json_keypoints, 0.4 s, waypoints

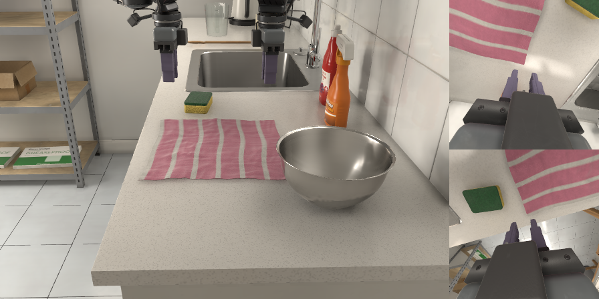R 291 -9 127, 2 0 -100, 99 -12 2, 28. L 302 239 125, 2 0 -100, -100 -4 -2, 27. Camera 1312 104 444, -89 2 -46, 2 100 0
{"right": {"points": [288.8, -8.6, 247.4, 267.3, -5.6, 127.0, 314.7, -11.5, 127.9]}, "left": {"points": [299.9, 239.6, 244.7, 278.3, 238.3, 124.3, 325.6, 240.4, 125.1]}}

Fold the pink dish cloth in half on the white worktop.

{"right": {"points": [281.4, -5.7, 243.2, 259.8, -4.5, 122.7, 307.5, -6.8, 123.6]}, "left": {"points": [292.4, 236.9, 242.6, 270.5, 237.6, 122.2, 317.8, 235.7, 122.9]}}
